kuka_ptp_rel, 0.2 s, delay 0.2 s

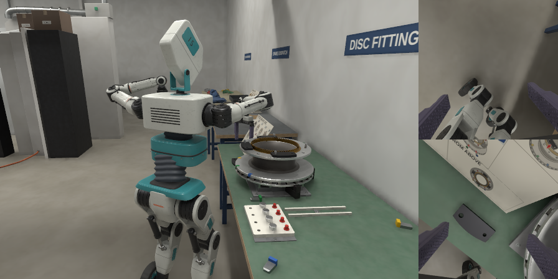R joints 99 26 -106 72 -79 82 71, 559 -166 167, -1 -1 -100, -45 -89 1, 128. L joints 123 73 -96 131 114 -103 -63, 304 290 301, 0 0 -100, 85 -53 0, 128. Torso joints 342. Base. Camera -1049 -745 665, 85 44 -28, 46 -89 -1

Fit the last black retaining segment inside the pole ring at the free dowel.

R: PTP_REL {A1 -3.40, A2 -2.51, A3 -1.60, A4 -1.02, A5 -1.86, A6 -3.81, A7 14.11}
L: PTP_REL {A1 -0.02, A2 0.09, A3 -0.01, A4 0.00, A5 -0.04, A6 0.00, A7 -0.09}
